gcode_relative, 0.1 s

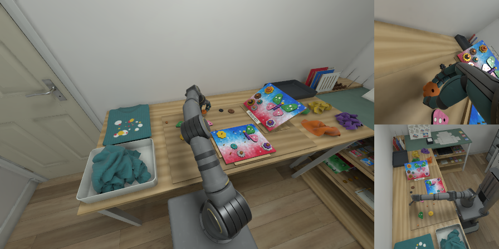R 633 -139 68, 0 -1 -100, 32 -95 1, 32, tips 13 15 105, 18 60 106, 4 60 105. Base. Camera 18 139 622, 67 -17 -72, -25 -97 0

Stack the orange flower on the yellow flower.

G91 G1 X-23.2 Y-4.8 Z2.0 A-0.1 B0.2 C-3.9 S16.7
M100 (thumb) -0.4 1.7 -1.1
